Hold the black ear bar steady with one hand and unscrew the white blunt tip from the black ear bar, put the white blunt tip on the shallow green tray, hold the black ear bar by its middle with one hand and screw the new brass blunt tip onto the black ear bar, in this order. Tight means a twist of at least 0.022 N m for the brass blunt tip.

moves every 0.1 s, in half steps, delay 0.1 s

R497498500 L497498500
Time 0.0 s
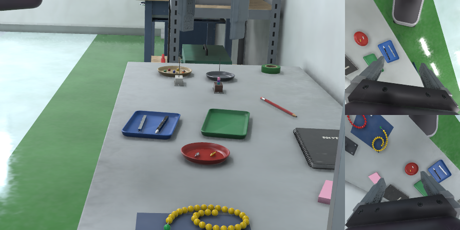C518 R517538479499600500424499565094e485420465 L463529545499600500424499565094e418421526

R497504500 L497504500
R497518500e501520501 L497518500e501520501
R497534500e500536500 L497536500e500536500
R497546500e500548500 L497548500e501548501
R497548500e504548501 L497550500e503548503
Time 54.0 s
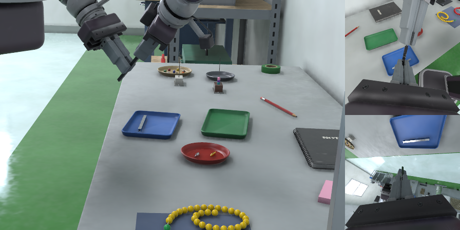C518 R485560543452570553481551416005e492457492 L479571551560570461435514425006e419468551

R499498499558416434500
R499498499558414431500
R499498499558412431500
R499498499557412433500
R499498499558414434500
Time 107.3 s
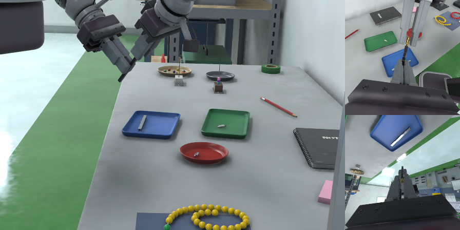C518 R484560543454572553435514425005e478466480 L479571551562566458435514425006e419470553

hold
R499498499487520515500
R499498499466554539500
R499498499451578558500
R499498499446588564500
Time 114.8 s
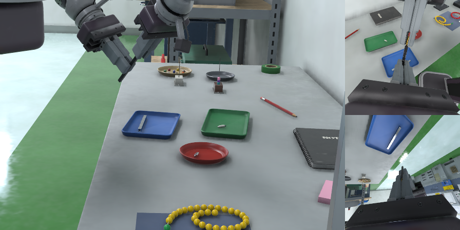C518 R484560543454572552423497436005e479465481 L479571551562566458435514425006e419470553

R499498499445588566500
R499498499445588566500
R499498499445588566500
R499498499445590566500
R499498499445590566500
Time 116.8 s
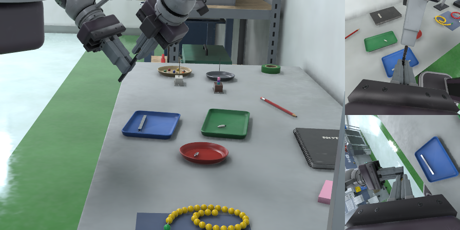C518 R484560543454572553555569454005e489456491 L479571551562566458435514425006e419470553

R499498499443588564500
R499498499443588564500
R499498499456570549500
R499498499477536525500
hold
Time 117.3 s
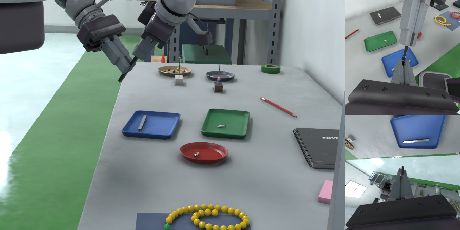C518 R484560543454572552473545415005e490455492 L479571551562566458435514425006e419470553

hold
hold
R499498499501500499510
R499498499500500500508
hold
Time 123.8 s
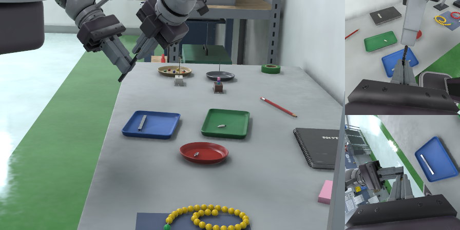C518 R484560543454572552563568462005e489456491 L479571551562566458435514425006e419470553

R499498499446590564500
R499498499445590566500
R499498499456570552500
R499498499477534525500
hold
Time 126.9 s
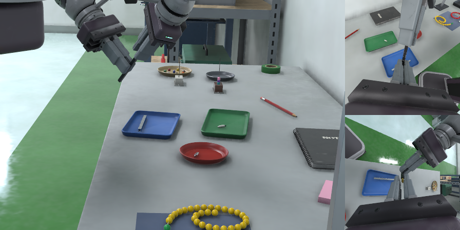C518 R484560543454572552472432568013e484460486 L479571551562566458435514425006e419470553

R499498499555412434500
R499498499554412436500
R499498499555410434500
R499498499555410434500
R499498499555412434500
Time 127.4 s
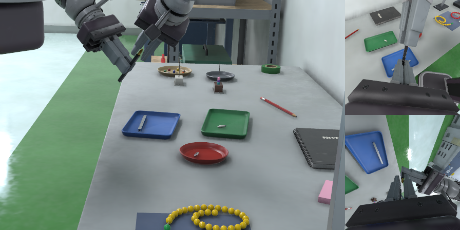C518 R484560543454572552412456484013e481463483 L479571551562566458435514425006e419470553

R499498499555410434500
R499498499545430449500
R499498499523464475500
hold
hold
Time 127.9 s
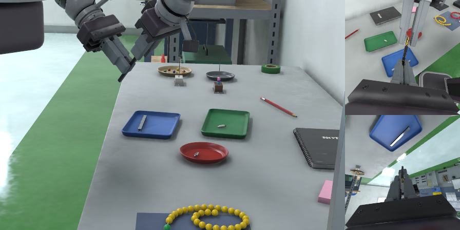C518 R484560543454572552435513425013e478466481 L479571551562566458435514425006e419470553

R499498499500502500500
hold
hold
R499498499500500500487
hold
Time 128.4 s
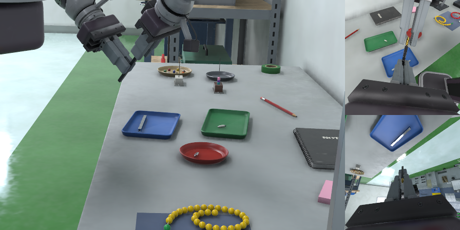C518 R484560543454572552435513425013e478466481 L479571551562566458435514425006e419470553

hold
hold
R496498499488520513500
R496498499466554539500
R499498499451578558500
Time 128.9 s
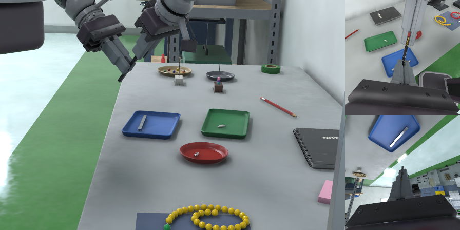C518 R484560543455572553427504432005e478466481 L479571551562566458435514425006e419470553

R499500499446586564500
R499500499445588566500
R499498499445588566500
R497498500445590566500
R497498500445590566500
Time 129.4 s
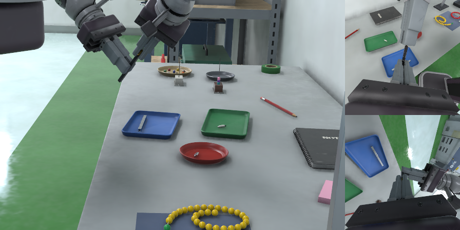C518 R484560543454572552421440513005e481462484 L479571551562566458435514425006e419470553

R499498499446588564500
R499498499446588564500
R499500499445588566500
R499498499445590566500
R499498499445590566500
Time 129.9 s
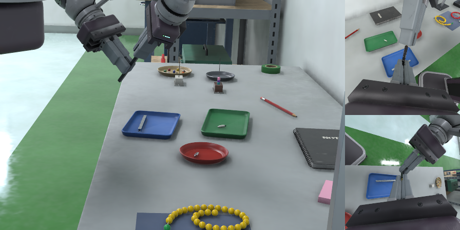C518 R484560543454572552501442581005e484460487 L479571551562566458435514425006e419470553

R497498500445590566500
R497498500446588564500
R499498499446588564500
R499498499445588566500
R499498499445590566500
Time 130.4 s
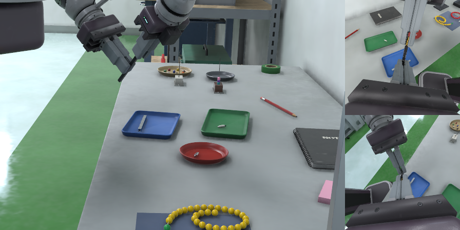C518 R484560543454572552580508559005e486458489 L479571551562566458435514425006e419470553

R499498499443590564500
R499498499446588564500
R497498500446588564500
R499498499445590566500
R499498499443590564500
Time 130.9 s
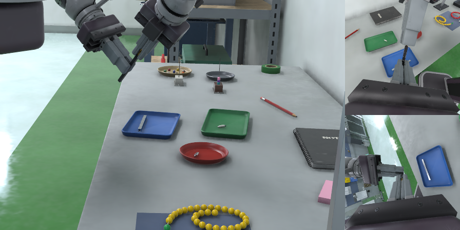C518 R484560543454572552575563480005e488456491 L479571551562566458435514425006e419470553

R499500499443588564500
R499498499445588566500
R499498499445590566500
R499498499456570549500
R496498499477534525500
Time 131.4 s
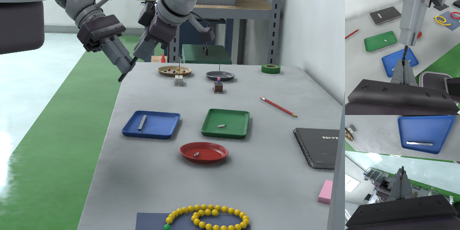C518 R484560543454572552481550415005e490455492 L479571551562566458435514425006e419470553

hold
hold
R499498499501500499500
hold
R499498499500500500500
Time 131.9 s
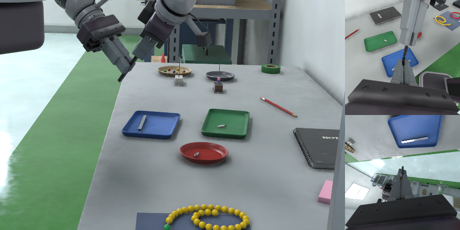C518 R484560543454572552471544415005e490455492 L479571551562566458435514425006e419470553

hold
hold
R499498499500500500510
R499498499500500500508
hold
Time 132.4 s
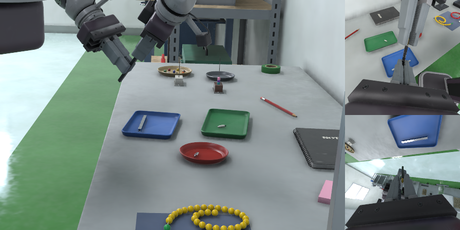C518 R484560543454572552471544415015e490455492 L479571551562566458435514425006e419470553

hold
R499500499513482485500
R499498499534446461500
R499498499549420442500
R499498499554412436500
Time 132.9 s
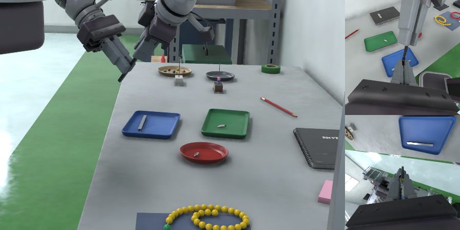C518 R484560543454572552501559419013e490455492 L479571551562566458435514425006e419470553

R496498499557412436500
R497498497557412436500
R499498499555412434500
R499498499555412434500
R499498499555410434500
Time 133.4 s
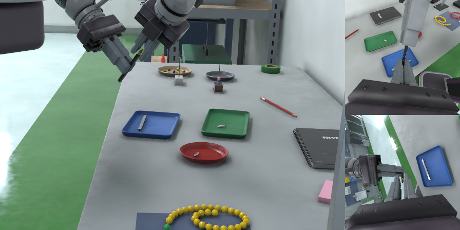C518 R484560543454572552580559489013e488456491 L479571551562566458435514425006e419470553

R499498499557410436500
R499498499557410436500
R499498499555412434500
R499498499555412434500
R497498497554412436500
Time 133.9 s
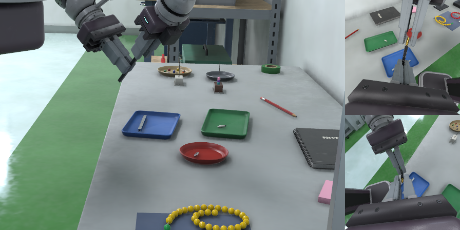C518 R484560543455572553570492571013e486458489 L479571551562566458435514425006e419470553

R497498497555410434500
R499498499555412434500
R499500499555412434500
R499498499555410434500
R499498499554410436500
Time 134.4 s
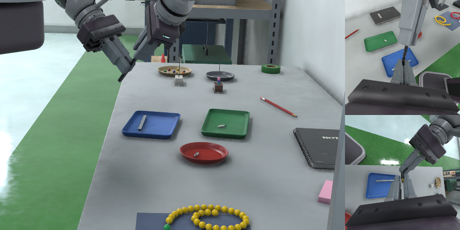C518 R484560543455572553481435573013e484459486 L479571551562566458435514425006e419470553

R499498499554410436500
R499498499555412434500
R499498499555412434500
R499498499555410434500
R499498499555410434500
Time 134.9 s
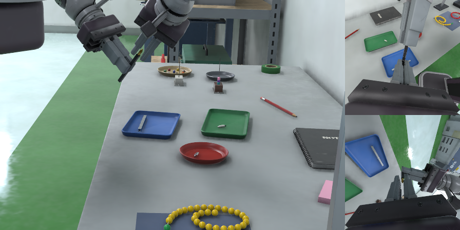C518 R484560543454572552414450494013e481462484 L479571551562566458435514425006e419470553

R497498500557412436500
R499498499555412434500
R499498499542432449500
R499498499523464475500
R499498499507490493500
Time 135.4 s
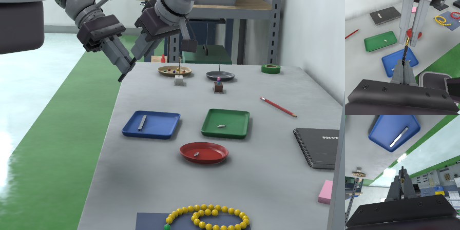C518 R484560543454572552434512426013e478466481 L479571551562566458435514425006e419470553

hold
hold
R497498497500500500487
hold
hold
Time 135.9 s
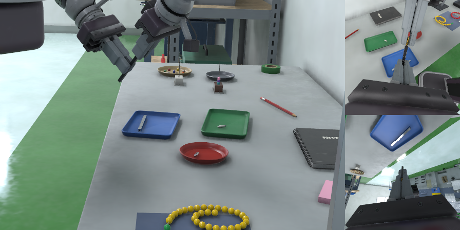C518 R484560543454572552435514425005e478466481 L479571551562566458435514425006e419470553

hold
R497498500487520515500
R497498500466554539500
R499498499451578558500
R499500499446588564500
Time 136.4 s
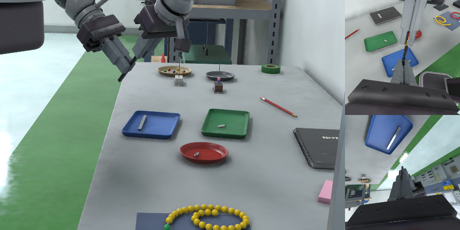C518 R484560543455572552419490443005e479465482 L479571551562566458435514425006e419470553

R499500499445590566500
R499498499446588564500
R499498499446588564500
R499498499445588566500
R497498500445588566500
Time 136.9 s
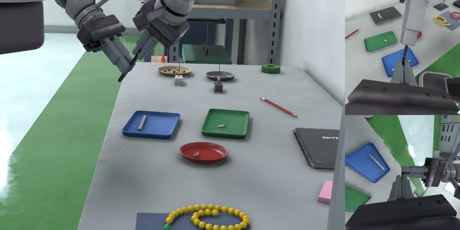C518 R484560543455572553432434532005e482462484 L479571551562566458435514425006e419470553

R497498500445588566500
R499498499445588566500
R497498497446588564500
R499498499446590564500
R499498499446588564500
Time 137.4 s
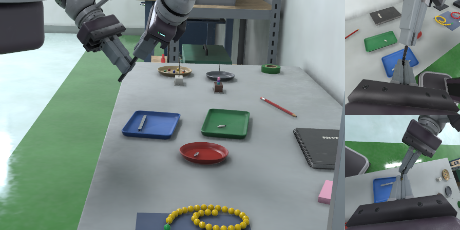C518 R484560543454572552522452585005e485459487 L479571551562566458435514425006e419470553

R499498499446588564500
R499498499445590566500
R497498500445588566500
R497498500445588566500
R499498499446590564500
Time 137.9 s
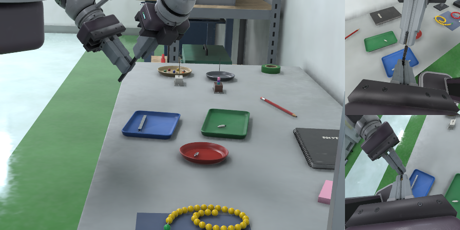C518 R484560543454572552587524544005e487457489 L479571551562566458435514425006e419470553

R499498499443590564500
R499498499443588564500
R499498499446588564500
R499498499446590564500
R499498499446588564500
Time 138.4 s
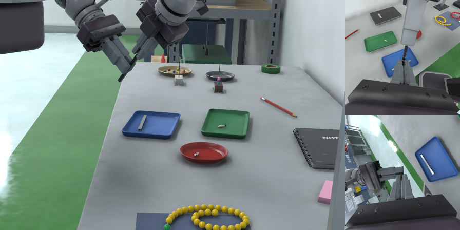C518 R484560543454572553555569454005e489456491 L479571551562566458435514425006e419470553

R499498499443588564500
R499498499443588564500
R499498499455570551500
R499498499479536527500
R499498499
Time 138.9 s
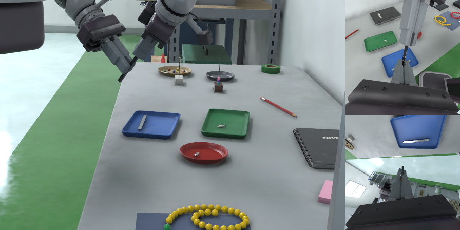C518 R484560543454572552473545415005e490455492 L479571551562566458435514425006e419470553

R499498499500502500500
hold
hold
R499498499500500500510
R499498499500500500508
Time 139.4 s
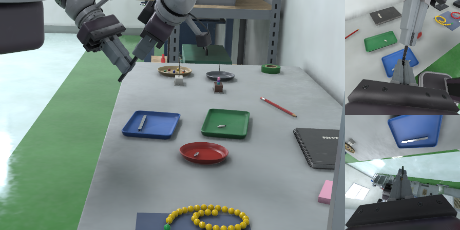C518 R484560543454572553471544415005e490455492 L479571551562566458435514425006e419470553

hold
hold
R499498499512480487500
R499498499534446461500
R499498499549422442500
R496498499555412434500
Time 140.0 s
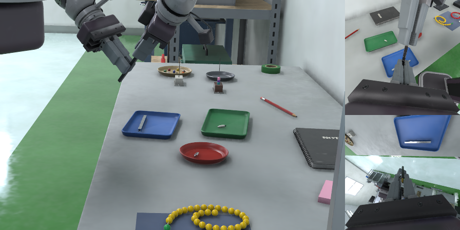C518 R484560543454572552492555417013e490455492 L479571551562566458435514425006e419470553

R496500499555410434500
R499498499555410434500
R499498499557412436500
R499498499557412436500
R499498499555412434500
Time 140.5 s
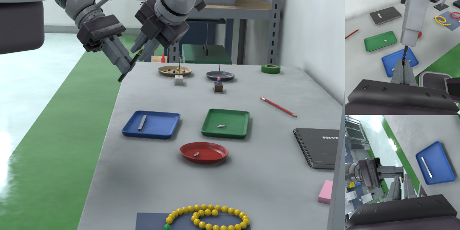C518 R484560543454572552576562480013e488456491 L479571551562566458435514425006e419470553

R499498499555410434500
R497498497555410434500
R497498497557410436500
R499498499557410436500
R499498499555412434500
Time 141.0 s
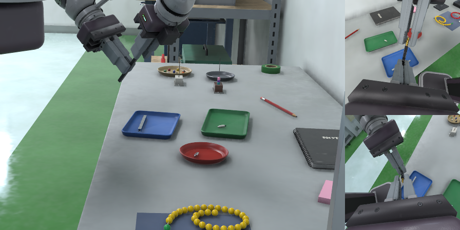C518 R484560543454572552576500566013e486457489 L479571551562566458435514425006e419470553

R499498499555412434500
R499498499555410434500
R499498499555410434500
R499498499555412434500
R499498499555412434500
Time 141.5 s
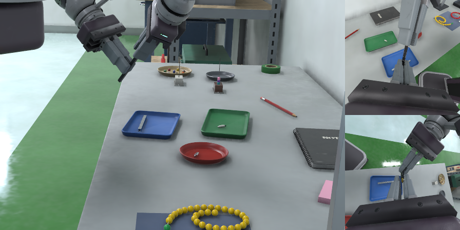C518 R484560543454572552491438578013e484459487 L479571551562566458435514425006e419470553

R499498499554412436500
R499498499554410436500
R499500499555410434500
R499498499555412434500
R499498499555412434500
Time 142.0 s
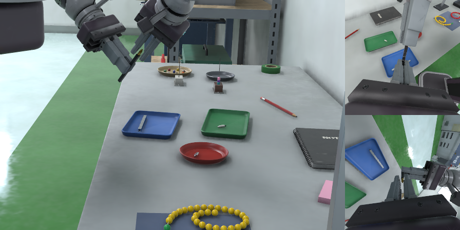C518 R484560543454572552417445503013e481462484 L479571551562566458435514425006e419470553

R499498499555410434500
R499498499555412434500
R499498499545430449500
R499498499523464475500
hold
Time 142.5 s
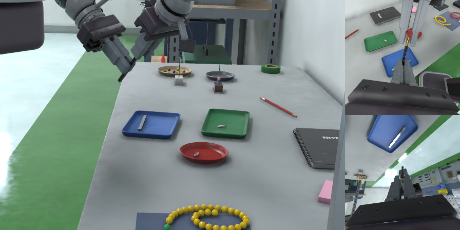C518 R484560543454572553432509428013e479466481 L479571551562566458435514425006e419470553

hold
R496498499500502500487
hold
R499498499
R499498499
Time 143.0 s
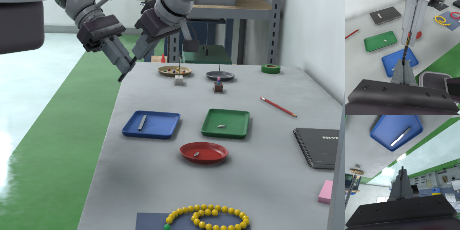C518 R484560543454572553435514425006e478466481 L479571551562566458435514425006e419470553

R499498499496506504500
R499498499477536525500
R499498499458568551500
R499498499447584563500
R499498499445588566500
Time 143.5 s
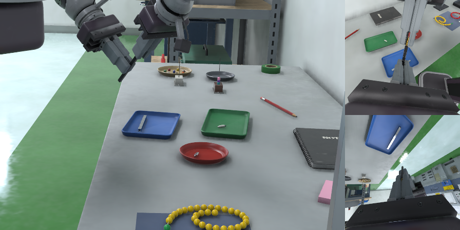C518 R484560543455572553418490443005e479465482 L479571551562566458435514425006e419470553

R499498499445588566500
R499498499445588566500
R499498499445588566500
R499498499443590564500
R499498499445590566500
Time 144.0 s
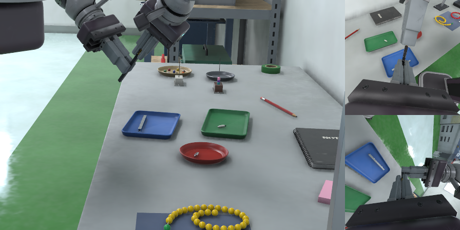C518 R484560543454572552432434531005e482461485 L479571551562566458435514425006e419470553

R499498499445590566500
R499498499446588564500
R499498499446588564500
R499498499446588564500
R499498499445590566500
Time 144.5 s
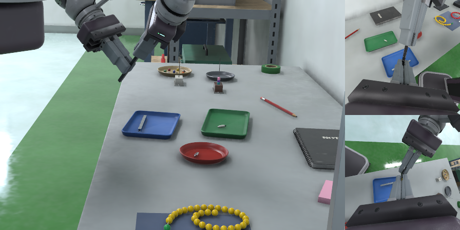C518 R484560543454572552521452585005e485459487 L479571551562566458435514425006e419470553

R499498499445588566500
R499498499446588564500
R499498499446590564500
R499498499443590564500
R499498499445590566500
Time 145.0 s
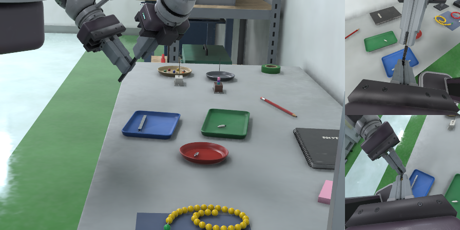C518 R484560543454572552584516552005e487457489 L479571551562566458435514425006e419470553

R499498499446588564500
R499498499445588566500
R499498499443588564500
R497498497443590564500
R499498499444590563500
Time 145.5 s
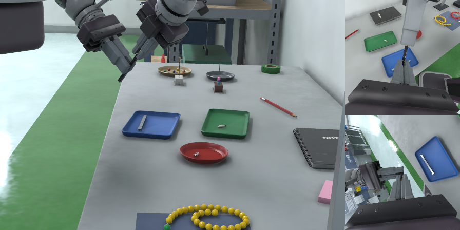C518 R484560543454572552555569453005e489456491 L479571551562566458435514425006e419470553

R499498499445590566500
R499498499449582561500
R499498499467554540500
hold
hold
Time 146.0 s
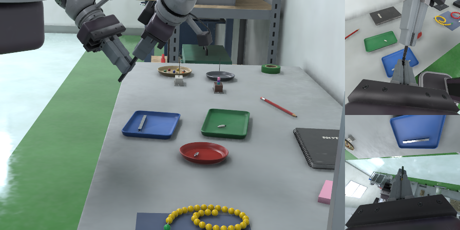C518 R484560543454572553473545415005e490455492 L479571551562566458435514425006e419470553

hold
R499498499500500500510
R499498499500500500508
hold
hold
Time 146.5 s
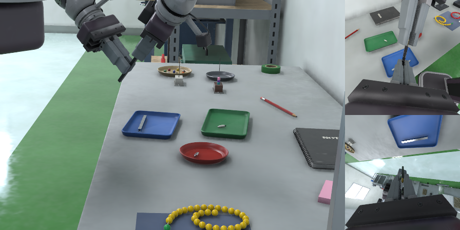C518 R484560543454572553471544415013e490455492 L479571551562566458435514425006e419470553

R497498497513480485500
R497498497533446460500
R499498499549422442500
R497498500554412436500
R499498499555412434500
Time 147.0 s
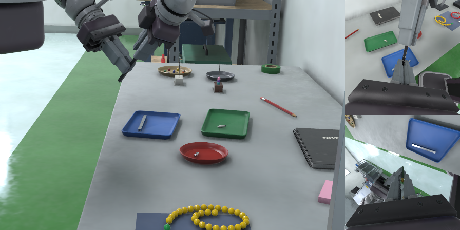C518 R484560543454572552520566427013e489455492 L479571551562566458435514425006e419470553

R499498499557410436500
R499498499557410436500
R499498499555412434500
R499498499555412434500
R499498499557410436500
